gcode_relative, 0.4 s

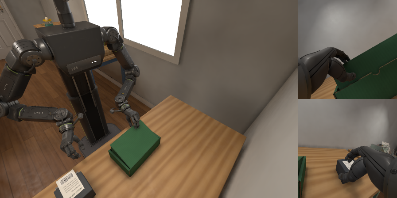R 427 -252 943, 64 15 -76, 64 -65 41, 44, tips 12 11 104, 20 68 105, 6 67 106, -8 34 56, -18 33 50. L 477 40 912, 70 -22 -67, -70 -5 -71, 36, tips 14 -15 104, 20 -62 105, 5 -64 105, -8 -34 52, -18 -33 47. Base. Camera 876 -273 1563, -52 55 -65, 72 70 3

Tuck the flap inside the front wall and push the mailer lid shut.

T1 G91 G1 X-25.3 Y-30.7 Z1.3 A-15.3 B-1.5 C0.0 S43.9
T2 G91 G1 X-15.5 Y-1.7 Z-22.8 A-1.4 B14.4 C-0.3 S53.6
T2 M100 (thumb) -0.7 12.2 0.2
T2 M100 (index) 0.2 -13.2 0.1
T2 M100 (middle) 0.1 -13.9 -0.5
T2 M100 (ring) 0.0 0.1 1.7
